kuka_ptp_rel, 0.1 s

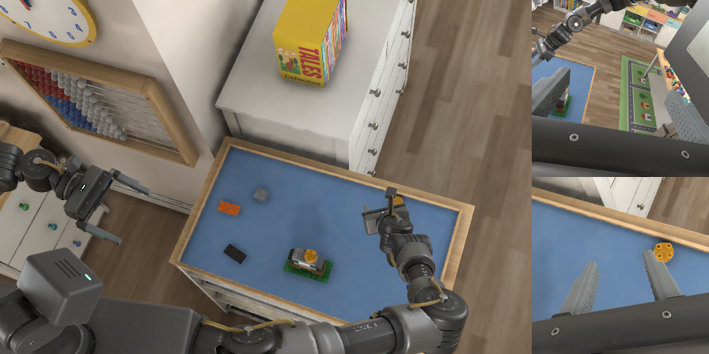R joints 39 59 -78 80 -10 -8 -108, 579 -440 111, 63 23 -74, 34 -94 0, 52. L joints 51 40 -33 136 -59 23 -93, 347 56 527, -27 -92 -29, -96 24 11, 110. Torso joints 928. Camera -5 -452 1615, 38 20 -90, 16 -98 -15

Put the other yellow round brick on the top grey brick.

R: PTP_REL {A1 0.08, A2 -2.59, A3 0.49, A4 -5.99, A5 0.45, A6 1.76, A7 0.66}
